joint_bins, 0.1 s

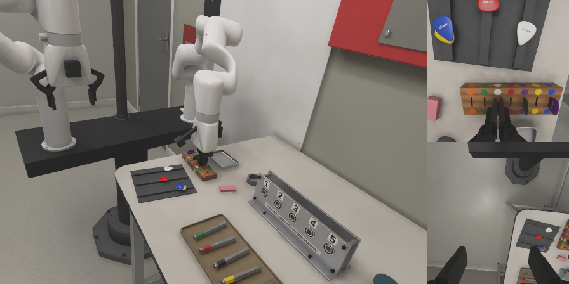R joints 77 -47 -53 122 -36 91 -146, 427 -332 253, 0 0 -100, 0 100 0, 89. L joints 17 32 18 94 -11 56 -59, 571 22 51, 0 0 -100, -99 13 0, 1. Camera 1190 -485 537, -66 59 -46, 61 78 11

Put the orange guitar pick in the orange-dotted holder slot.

128 128 128 128 128 128 128 255 128 127 128 127 128 130 128 0
